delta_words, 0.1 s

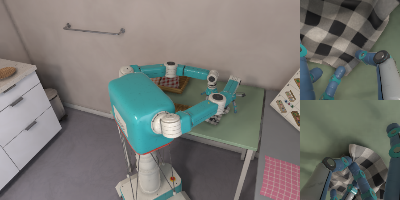R 435 1064 1207, -10 99 7, -79 -4 -61, 0, tips 0 -6 123, 75 0 122, 0 5 121, -76 0 122. L 345 1076 1278, 1 100 -2, -85 0 -53, 27, tips 0 20 124, 95 0 110, 0 -20 123, -96 0 108. Base. Camera 1095, -6 62 78, 100 9 0

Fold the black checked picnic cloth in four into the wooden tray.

R right 0t500519487i500500500m500476481r500500500 L down 2 open 1i502500498m500500500r500500500 B500500500
